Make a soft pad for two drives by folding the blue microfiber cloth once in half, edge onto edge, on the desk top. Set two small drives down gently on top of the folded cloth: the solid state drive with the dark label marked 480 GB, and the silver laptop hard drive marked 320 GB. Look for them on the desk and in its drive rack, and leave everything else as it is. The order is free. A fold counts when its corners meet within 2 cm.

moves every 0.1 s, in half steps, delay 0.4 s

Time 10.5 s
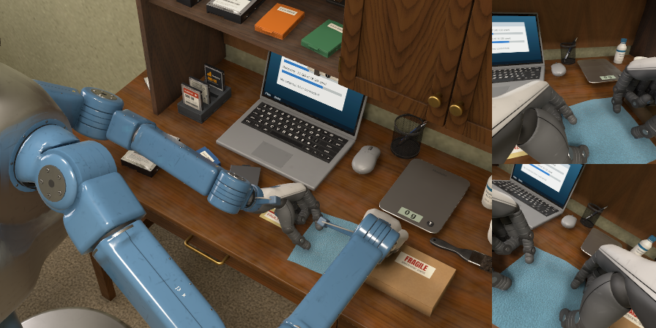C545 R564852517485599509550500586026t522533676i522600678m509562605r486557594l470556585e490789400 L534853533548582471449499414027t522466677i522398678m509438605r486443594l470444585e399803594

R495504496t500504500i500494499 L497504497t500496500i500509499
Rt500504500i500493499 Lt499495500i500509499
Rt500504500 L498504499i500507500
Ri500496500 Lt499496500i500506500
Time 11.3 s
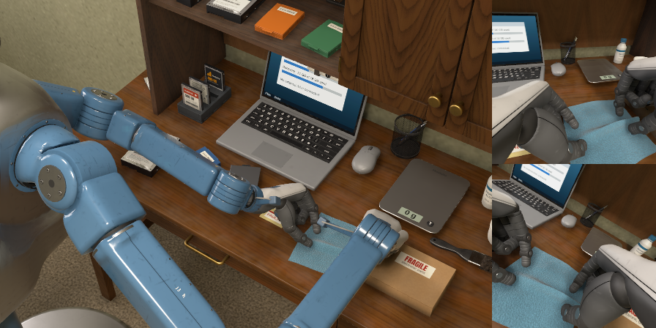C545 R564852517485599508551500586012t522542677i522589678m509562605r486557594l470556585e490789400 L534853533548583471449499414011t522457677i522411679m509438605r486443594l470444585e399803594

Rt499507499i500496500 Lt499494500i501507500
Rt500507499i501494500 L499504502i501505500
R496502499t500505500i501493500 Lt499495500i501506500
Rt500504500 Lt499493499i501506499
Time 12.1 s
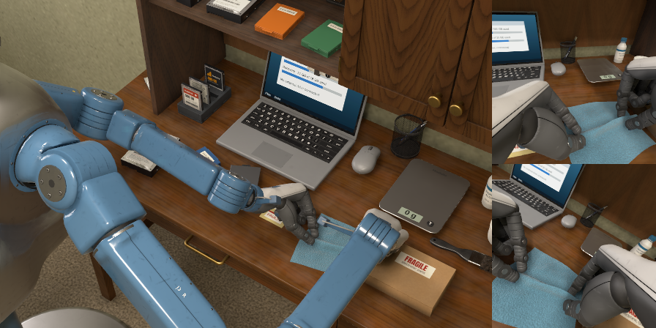C545 R564852517485599508550500586000t521552677i523577679m509562605r486557594l470556585e490789400 L534853533548583470449498414000t524447677i524426679m509438606r486443594l470444585e399803594

Rt500511497i501489497m500500499r500500499l501500499 L499506502t497491498
Rt502523492i504477491m500500496r500500496l501500496 Lt498488496i502510497m500500499r500500499l500500499
Rt503535486i506466485m500499495 L499506502t500476491i504522491m500500496r500500496l500500496
Rt503536485i506464483m500500495r500500496l501501496 Lt501465485i506533485m500501495l501500496
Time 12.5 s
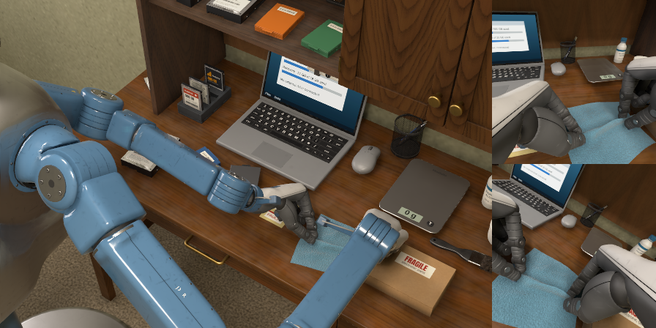C545 R564852517485599508551500586000t521553678i524575679m509562605r486557594l470556585e490788400 L534853533548582470449498414000t524445678i524428678m509438606r486443594l470444585e399803594

Rm500500495r500500496l501501496 Lt502463484i506533484m500500495r500500496l501499496
Rm500500496r500500496 L499504502m500500495r500500496l501499496
Rt504535485m500500496r500501496l500501497 Lm500500496r500500496
Rm500500496r499501496l500501497 Lm500500496r500499496l501499497
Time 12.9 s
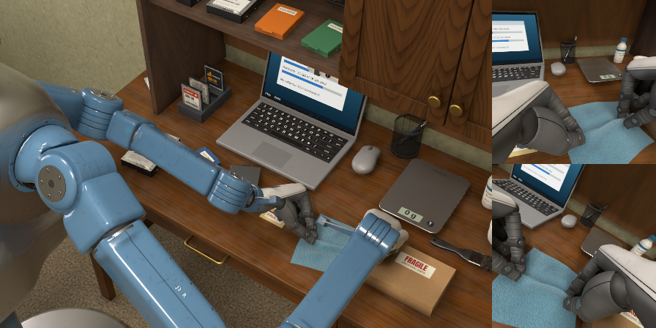C545 R563852517485599508550501586000t522555677i525574679m509561601r486557590l470556581e490788400 L534853533548582470449498414000t524445678i525430677m509438603r486443591l469444582e399803593

Rm500500496r499501496l500501497 Lm500500496r500499496l500499497
Rm500500496r499501496l500501497 Lm500500496r499499496l500499497
Rm500501496l500501497 Lm500500496r499499496l500499497
Rr500502498l500501498 Lm500499496
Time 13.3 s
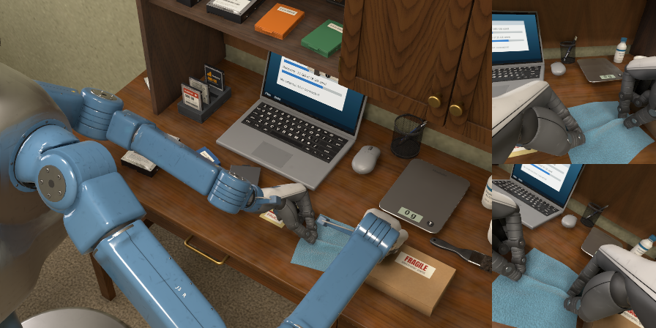C545 R563852517485598508551501586000t521555677i523574679m509562596r486558585l470557577e490788400 L534853532548582470449498414000t524444678i524430678m509439597r486443586l470443578e399803593

Rm500502498r500502498 Lr500499498l500499498
R499502498 L499502502t501470488i505525489m500499500r500499500l500499500
Rr499502499 L499496502t499493495i500500499m500501507r500500505l501501502
R496498499 L499492502t498514499i498478501m500501508r500501506l501502506
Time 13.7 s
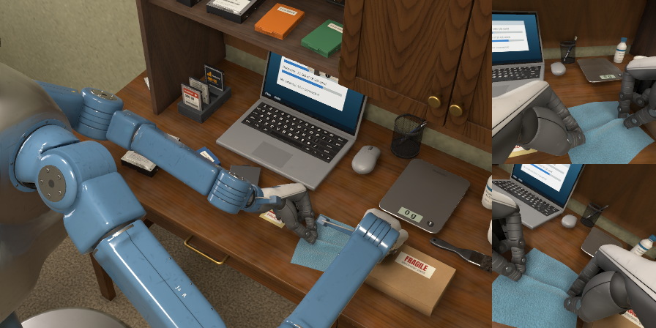C545 R563852517485598508551501586000t521555677i523574679m509562590r486559581l469559573e490788400 L534853532548582470449498414000t524444678i524430678m509438592r486442581l469442574e399803593

R496494499501500502500 L498488501t499524500i498473501m500500509r500502511l501503509
R496488501503500505500 L496486499t498524501i498477501m500500505r500501508
R496482501t504532487i506468486 L496486499t499514500i499486500m500500503r500500506l500501506
R493478502503500503500t503524491i505475490m500501499r500501498l500501499 L498488499i499494499m500500503
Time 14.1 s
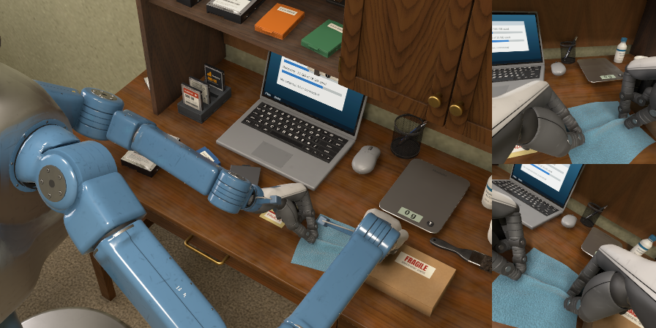C545 R564852517485598508551501586000t521555677i523574679m509564589r485561580l469559572e490788400 L534853533548583470449498414000t523444676i524427678m509438594r486442584l469442575e399803593

R494476500505500506500t502518494i503482493 Lm500500503
R494478500504500507500r500500499 Lm500500503
R496478501504500507500 Lm500500502
R495480503503500505500m500499500l501499501
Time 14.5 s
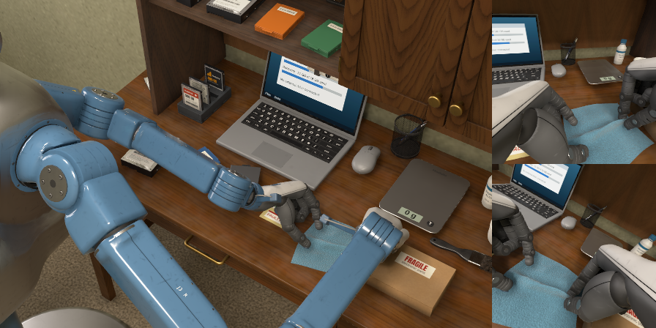C545 R563850518482598509551501586000t521555677i523574679m509564589r485561580l469559572e490788400 L534851533548583470449499414027t521468677i522400679m509438601r486443593l470444584e399803594

R496480501503500505500 Lm500500501
R496484501m500499501 L496496499
R496488501501500502500
hold
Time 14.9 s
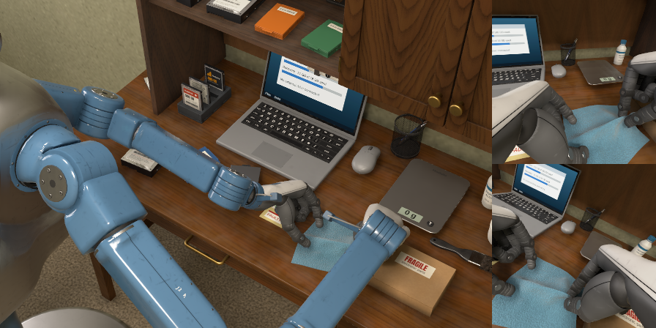C545 R562846518478597512551501586000t521555677i523575679m509565588r485561578l468560571e490788400 L534850533548583471449499414030t521469677i521398678m509438605r486443594l470444585e399802594

hold
hold
R498496499501500502500 L498498499
R496494499 L500500500
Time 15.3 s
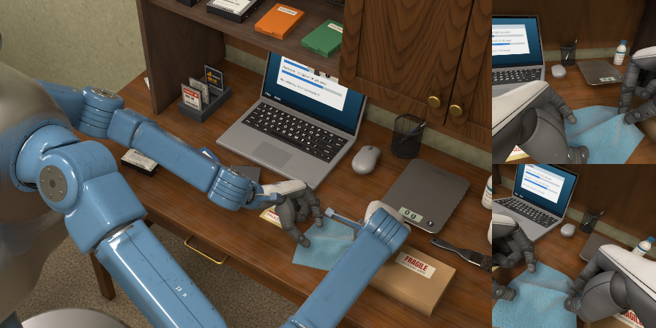C545 R562844518476596513551501586000t521555677i523575679m509564589r486561579l468559572e491788400 L534850533548583471449499414030t521469677i521398678m509439605r486443594l470444585e399802594

R496490499503500505500 L502502499
R496488501506500508500 L503502497
R498486501507500511500 L505502497
R496486501505500510500 L505502497
R496486501506500508500 L505502497
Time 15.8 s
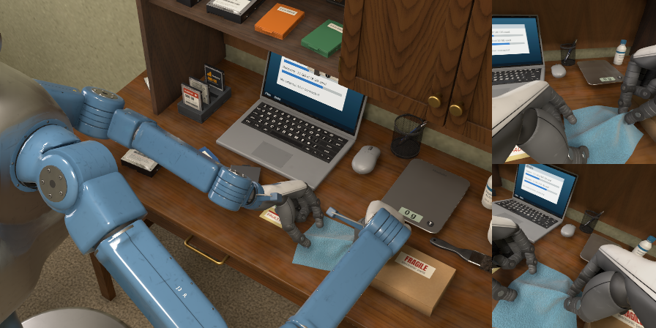C545 R562844518475596514551501586000t521555677i523575679m509564589r486561579l468559572e491788400 L535851533548583471449499414030t521469677i521398678m509439605r486443594l470444585e399802594

R496488501504500507500 L503502497
R496490501504500507500
L501500498
hold
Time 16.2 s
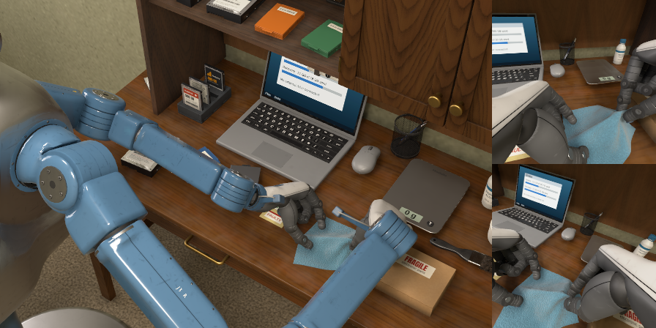C545 R561841519468593518550501586000t521555677i523575679m509564589r486561579l468559572e491789401 L536852532548583470449498414030t521469677i521398678m509439605r486443594l470444585e400803592

hold
R496496499
hold
hold
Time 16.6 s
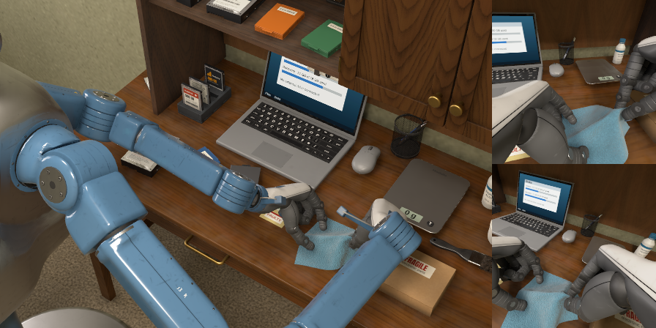C545 R561840519465591520550501586000t521555677i523575679m509564589r486561579l468559572e491790402 L537852532548583470449498414030t521469677i521398678m509439605r486443594l470444585e400803591

hold
Lt500498500i500502500
Lt500495500i500505500
Lt500495500
Lt500495500i500505500
Lt500496500i500505500
Lt500496500i500505500
Lt500496500i500505500
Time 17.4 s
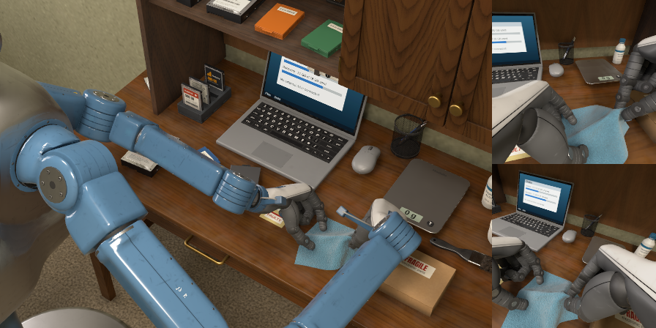C545 R560840519465591520550501586000t521555677i523575679m509564589r486561579l468559572e491790402 L537852532548583470449499414025t521466677i521401678m509439605r486443594l470444585e400803591

Lt500496500i500505500
Lt500496500i500505500
Lt500496500i500506500
Lt499496500i500506500
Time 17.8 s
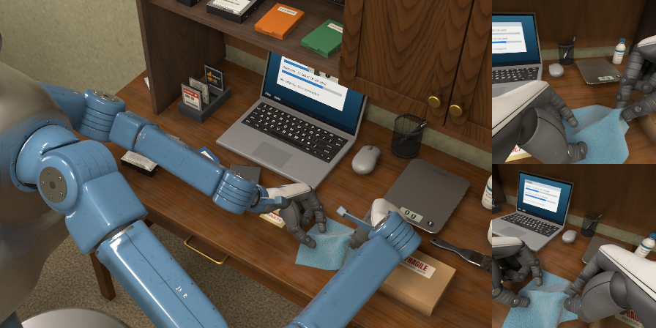C545 R560840519465591520550501586000t521555677i523575679m509564589r486561579l468559572e491790402 L537852532548583470449499414017t522461677i522406678m509439605r486443594l470444585e400803591

Lt500496500i501506500
Lt500495500i501506500
Lt500495500i501506500
Lt500495500i500506500
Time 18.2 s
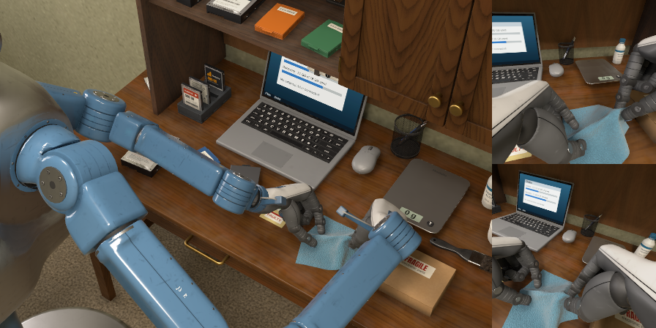C545 R560840519465591520550501586000t521555677i523575679m509564589r486561579l468559572e491790402 L537852532548583470449499414009t522456677i522413678m509439605r486443594l470444585e400803591

Lt500495500i501506500
Lt500495500i501506500
Lt500495500i501506499
Lt500495500i501506499
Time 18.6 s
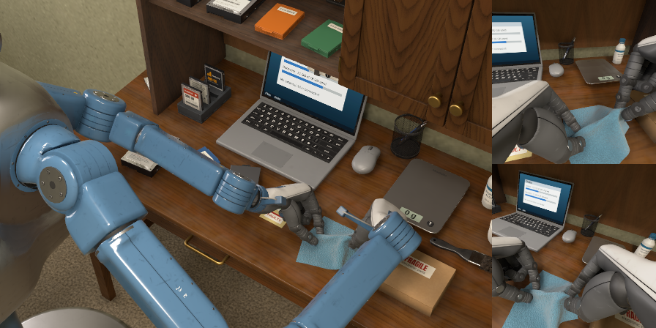C545 R560840519465591520550501586000t521555677i523575679m509564589r486561579l468559572e491790402 L537852532548583470449499414000t522450677i523420679m509438605r486443594l470444585e400803591

Lt500493499
Lt500494499i500503499
Lt501485495i502515495m500500498r500500498l501500498
Lt502473490i504527489m500500495r500500496l501500496
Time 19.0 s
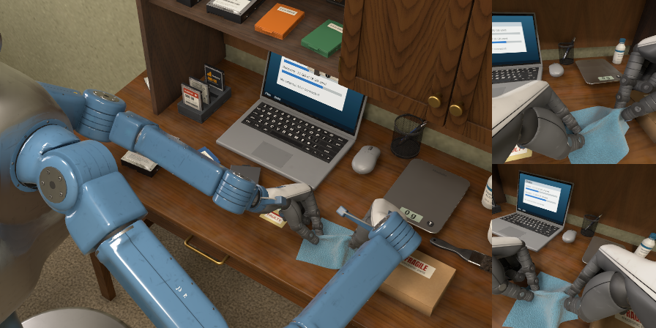C545 R560840519465591520550501586000t521555677i523575679m509564589r486561579l468559572e491790402 L537852532548583471449499414000t522446677i524425679m509438605r486443594l470444585e400803591

Lt504463484i507536483r500500496
Lm500500495r500500496l501499496
Lm500500496r500500496l501499496
Lm500500496r500500496
Lm500500496r500499496l500499497
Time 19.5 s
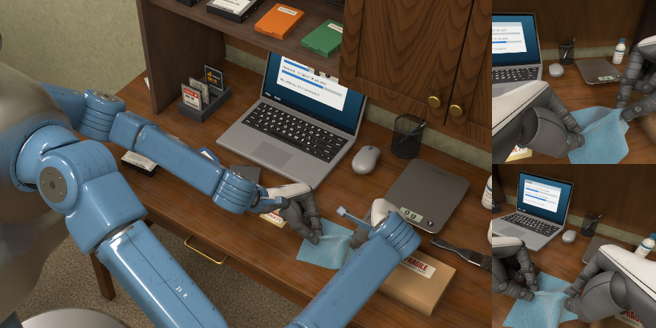C545 R560840519465591520550501586000t521555677i523575679m509564589r486561579l468559572e491790402 L537852532548583470449499414000t522446678i524426679m509438603r486443592l470444583e400803591

Lm500500496r500499496l500499497
Lm500500496r499499496l500499497
Lm500500496r499499496l500499497
Lm500499497
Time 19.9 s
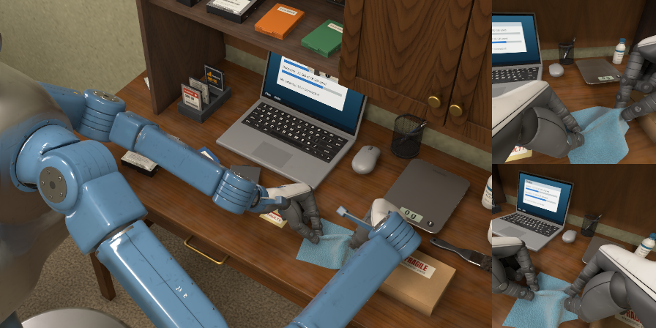C545 R560840519465591520550501586000t521555677i523575679m509564589r486561579l468559572e491790402 L537852532548583471449499414000t522445677i523425679m509438597r486443586l470443578e400803591

R496496501 L496492501m500498498r500498498l500499498
R494492500 L493482502503500503500m500498498l500499499e510484501
R491490502499500498500 L491470503505500506500r500498499e515478505
R491486503 L489462503504500507500r499498499e518474503
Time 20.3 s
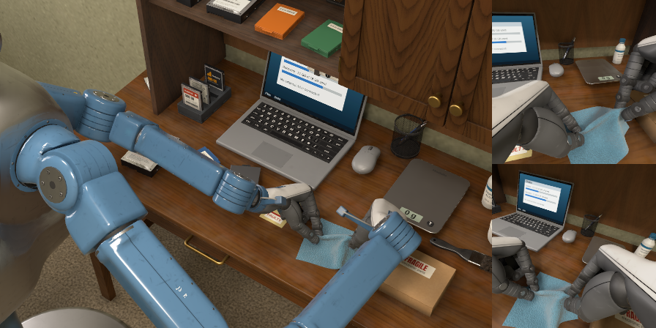C545 R560840519465591520550501586000t521555677i523575679m509564589r486561579l468559572e491790402 L537852532548583471449499414000t522445677i523425679m509438592r486442582l470442574e400803591

R489488503497500495500 L488462505503500509500
R489486503 L488460505505502510500
R487488502497500497500 L488458505505502510500
R489486503499500498500 L489458503506500508500
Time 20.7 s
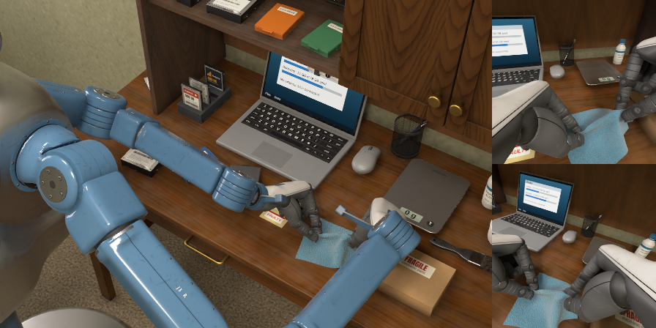C545 R560839519465592520551501586000t521555677i523575679m509564589r486561579l468559572e491789401 L536850533547584472449499414000t522445677i523425679m509436589r486440580l469440572e401800592

R491486503499500496500 L490460505506500508500
R491486503 L488462505506500508500
R491488503499500498500 L489466503504500507500e516474501
R491490502 L489472501504500507500
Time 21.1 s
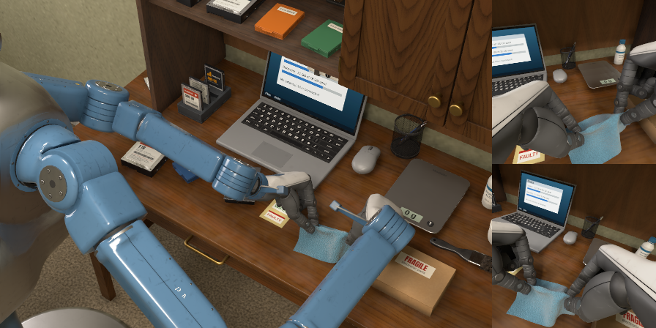C545 R558837520467593518551501586000t521555677i523575679m509564589r486561579l468559572e491788400 L534843534541587474449499414000t522445677i523425679m509436589r485439579l469440572e404796594

R493492502499500498500 L493478502
hold
R496496499
hold
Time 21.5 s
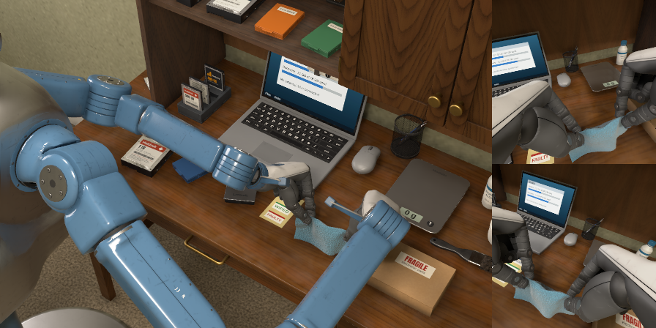C545 R557835521469594518551500586000t521555677i523575679m509564589r486561579l468559572e491788400 L532836535537590477449499414000t522445677i523425679m509436589r485439579l469440572e406792595

hold
hold
hold
hold
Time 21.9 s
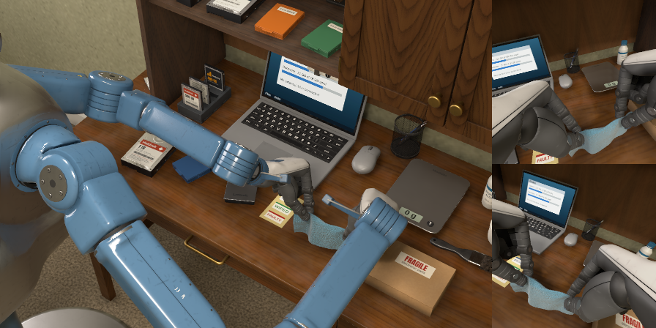C545 R556835521470594517551500586000t521555677i523575679m509564589r486561579l468559572e490788399 L531834535535591478449499414000t522445677i523425679m509436589r485439579l469440572e407790595

hold
R494498507499500502500 L496498505503500503500
R492500514501500504500 L494498513506500508500
R497502524498500506500 L497500524505500512500
R503506532496500507500e543474525 L503504532500500515500
R513512539491500508500t502519493i504479492 L512512537494500513500e510472509
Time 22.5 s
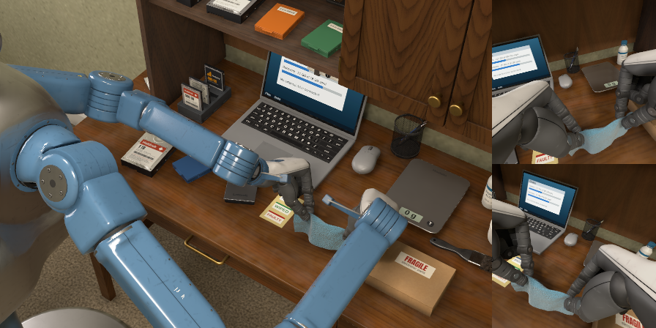C545 R556835521470594517551501586000t521555677i523575679m509564589r486561579l468559572e490788399 L531834535534591478449499414000t522445677i523425679m509436589r485439579l469440572e407790595

R517520542487500509500t502522492i504476491 L517520541488500511500e510466515
R521522542487500509500t503526490i505473489 L520524544487500509500e504476514
R520524539488500507500t504529489i506470487e558462551 L519526541485500508500e501494504
R518526532490502505500t504532487i506467485e545480551 L517526534486500506500e503492503
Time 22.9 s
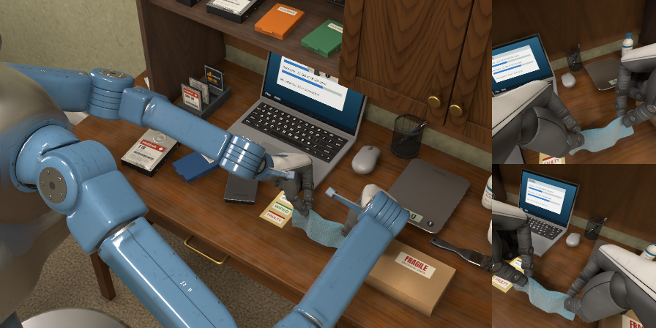C545 R556836526465593515550505586000t521555677i523575679m509564589r486561579l468559572e495785402 L531835540527594480450496414000t522445677i523425679m509436589r485439579l469440572e408788595

R517526528491502503500t504535485i507464483e528516552 L516526530488500505500e507482504
R513528527491502503500e515544556 L514528529491500503500e508484500
R510530528491500502500 L513530527490500505500e504496493
R509528526493500502500 L510528524491500503500
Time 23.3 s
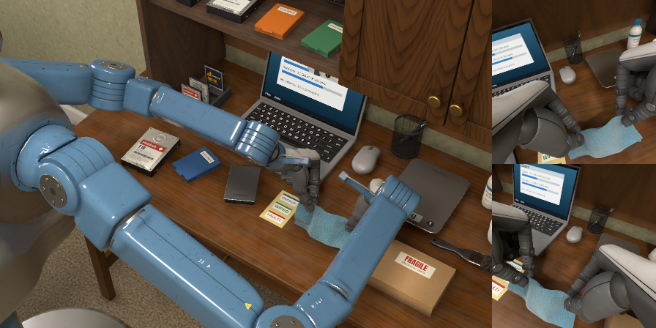C545 R560842533459591505549517585000t521555677i523574679m509564589r486561579l468559572e508776412 L535840548520594471450485415000t522445677i523425679m509436589r485439579l469440572e409784598

R508522521493500502500 L507524519493500504500
R505514512 L503514511
L501504504
Rt504534486i507465484
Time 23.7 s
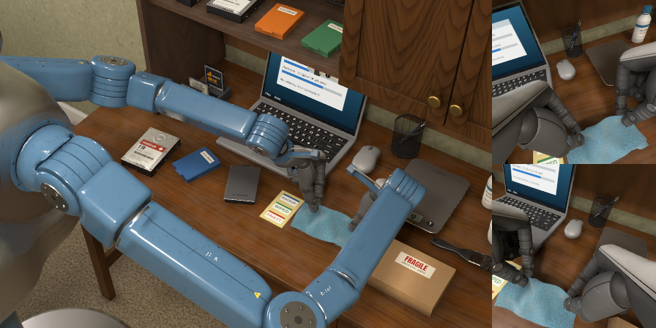C545 R564849539456590499549525584000t521555677i524574679m509564589r486561579l468559572e513782424 L539847554516592464451475417000t522445677i523425679m509436589r485439579l469440572e410782599

R496494499t503527490i505472489m500501499
Rt502520493i504480492m500501498r500501499l500501499
Rt502518494i503482494m500500499 L498498501
Rt502519494l501500500
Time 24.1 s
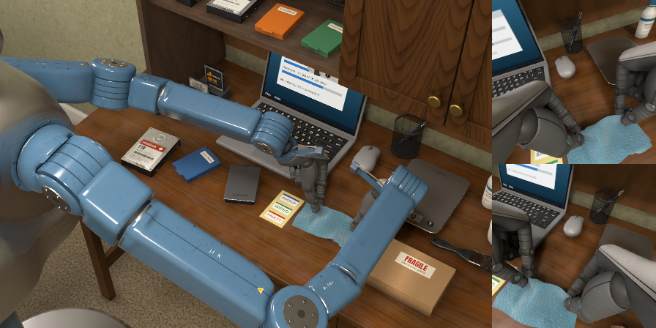C545 R565851540455589497549527583000t521555677i524574679m509564589r486561579l468559572e513784427 L540850555515591462451473417000t522445677i523425679m509436589r485439579l469440572e410783598

Rm500500501r500500501
R493486494 L493486494498500499500
R489470486 L489470486
R486454477 L484452476e507482504
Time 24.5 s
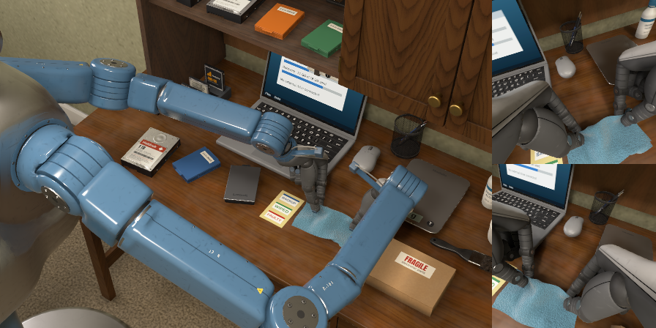C545 R565851541455589498549527583000t521555677i524574679m509564588r486562578l468560571e513784427 L539850555515591462451474417000t522445677i523425679m509436589r485439579l469440572e410783598

R482444470t502519494i503480493 L479444471e513458512
R480446463 L477444464e513454512
R477448458502500501500t502523492i504477491e492462458 L474448461500500500500e511464505
R474456455t503527490i505473489e475498459 L472456454502500499500
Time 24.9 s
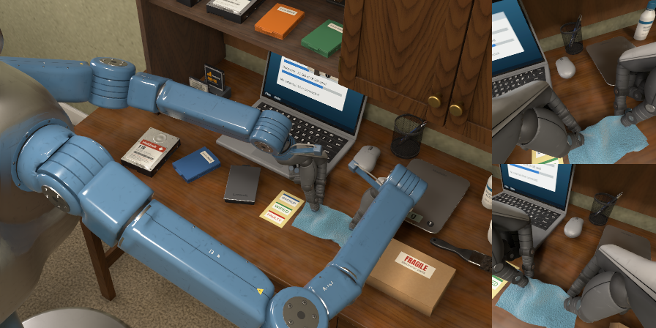C545 R564848539455590498549527583000t521555677i523575679m509564588r486562579l469560572e513782425 L539847554515591461451473417000t522445677i523425679m509436589r485439579l469440572e409783599

R469462451504500501500t503530488i505470487e458540465 L471462452
R469468449504500501500t504535486i507466484e453558469 L471466452504502499500
R471472452502500499500t504536485i507464483e458544473 L472470454
R475474459i506464483 L475474459502500499500
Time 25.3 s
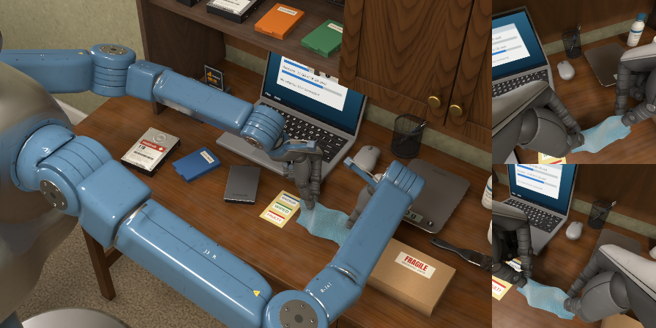C545 R560838532456590499549525583000t521554677i523574679m509564588r486562579l469560572e512772416 L534837547516591462451474417000t522445677i523425679m509436589r485439579l469440572e410776603

R477480466500498500500 L479478467
R483486478 L484486476502500501500
R491494489 L491492487
hold
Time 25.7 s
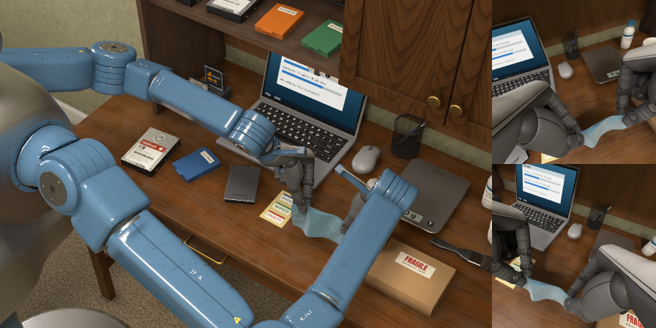C545 R555831523458591502551522583000t521555677i523574679m509565588r486562579l469560572e503780408 L529830538518592464451477416000t522445677i523425679m509436589r485439579l469440572e411774603

Rt503529489i505471488
Rt502522493i504478492m500500499r499501498l500500499
R496496499t502519494i503482493r499500499
Rl501500500
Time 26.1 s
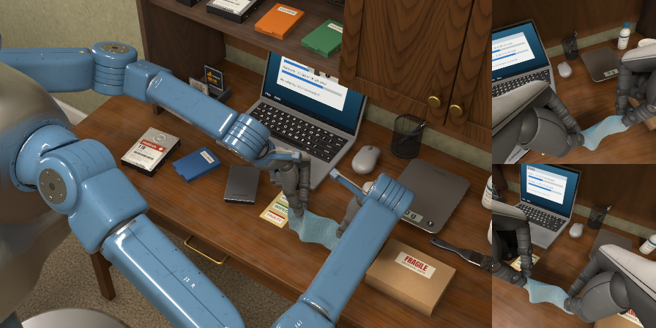C545 R553829519458591502550521584000t521555677i523574679m509565588r486562579l469560572e498783404 L527828534518592466451478416000t522445677i523425679m509436589r485439579l469440572e412773601

R496496499m500500501l501500501 L496496501
R496496501
hold
R496496501
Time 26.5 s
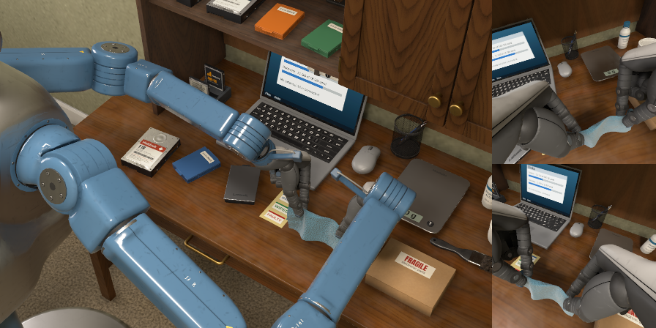C545 R553829519457590501550522584000t522555677i524574679m509565588r485562578l468560571e499782404 L527828534518592465451478416000t522445677i523425679m509436589r485439579l469440572e412773601

hold
hold
hold
R498502499 L496502499498500499500
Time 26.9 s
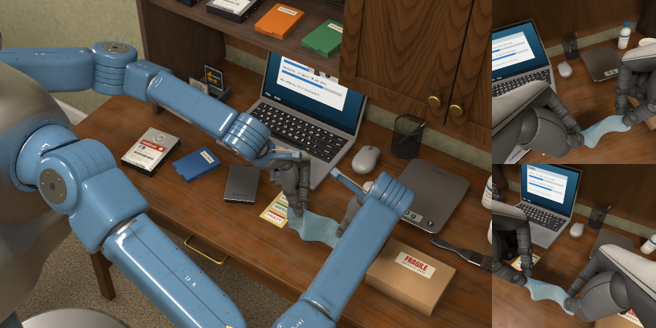C545 R552829519457590501550522584000t521555677i524575679m509565589r485562579l468560572e499782404 L527828534518592465451478416000t522445677i523425679m509436589r485439579l469440572e412773602

R500506500498500501500 L498506501498500501500
R500510500496500501500 L499510504495500503500
R501508502494500500500 L499510504495502503500
R499510502496500501500 L499510504
R499506502496500501500 L498506501498500501500
R498502499 L498502499
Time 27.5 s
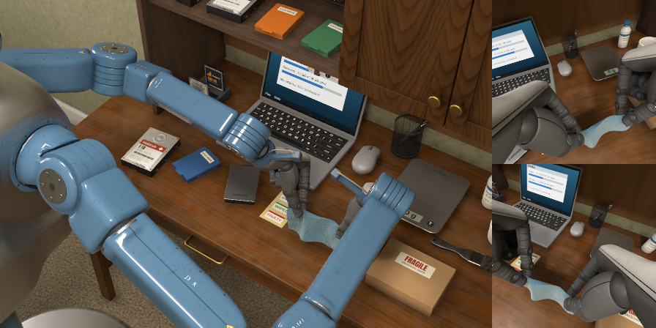C545 R553831519457590500549524584000t521555677i524575679m509565589r485562579l468560572e500781405 L527829534517592464451476416000t522445677i523425679m509436589r485439579l469440572e412774601

hold
R498496499 L498498499
hold
hold
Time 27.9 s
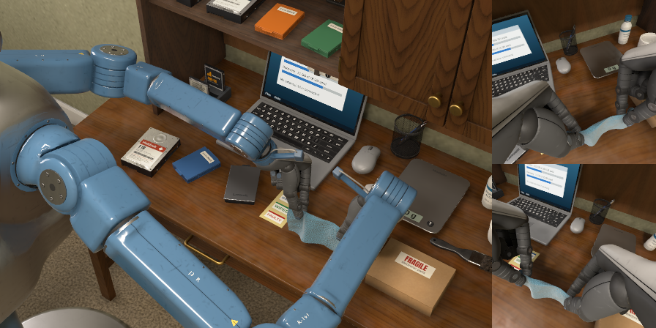C545 R553833520456590497549527583000t521555677i524575679m509565589r485562579l468560572e501780406 L527831535515591462451474417000t522445677i523425679m509436589r485439579l469440572e411775602

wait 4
R503504509 L503502509
R511510520 L510510522
R518516530500498500500 L518518532
R521520535t502521492i503477491 L518520537498500499500e502500499
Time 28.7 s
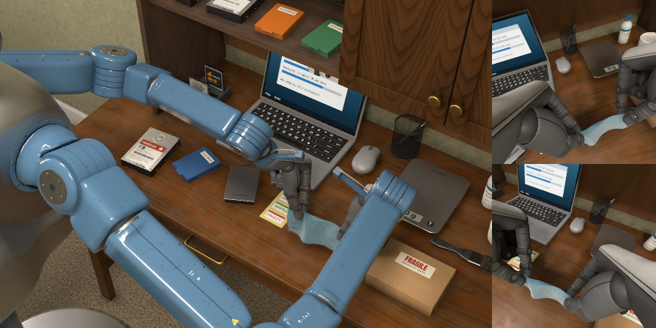C545 R553833520456590497549527583000t521555677i524575679m509565589r485562579l468560572e502780406 L527832535515591462451474417000t522445677i523425679m509436589r485439579l469440572e411775601

R522522538t502525491i504474490r500500501 L520522537
R520522537t503528490i505471488 L520522539
R518522537t504531488i506468486 L518522537
R518524537t504535486i507466484 L518522537
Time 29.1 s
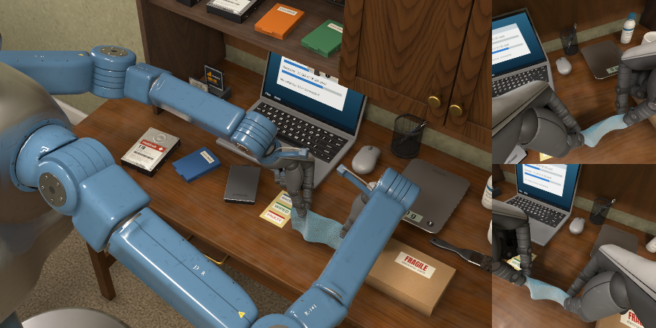C545 R556835524456590496548527583000t521555677i524575679m509565589r485562579l468560572e505778409 L530834539515591462451473417000t522445677i523425679m509436589r485439579l469440572e411776602

R518526537t504536485i506464483 L519526535
R516528536 L517528534
R515530534 L516530532
R514530529 L514528529
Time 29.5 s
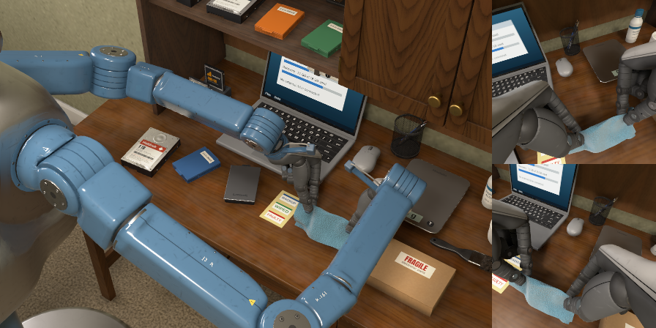C545 R561840531456589496548528583000t521555677i524574679m509565589r485561580l468560572e510779417 L534839547515591461451473417000t522445677i523425679m509436589r485439579l469440572e410776602

R512526524 L512524524e508500486
R509520519 L509518519
R503510511 L503510511
R499502504 L499502504
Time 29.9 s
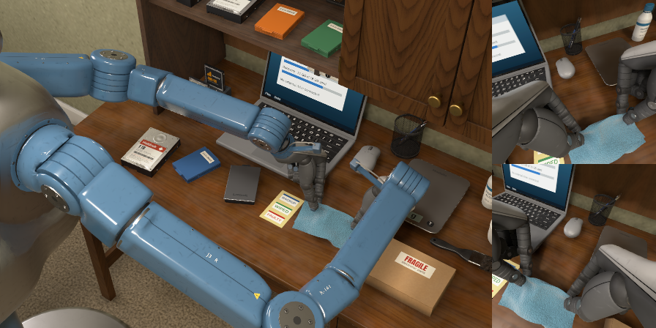C545 R565847538455589496548527583000t521555677i523574679m509565589r485561580l468560572e512785426 L538846553515591461451472417000t522445677i523425679m509436589r485439579l469440572e410778601

Rt503529489i505470487r500500499
R498494499501500498500t502522492i504477491m500500499r500501498l500500499
Rt502518494i503481493
Rl501500500
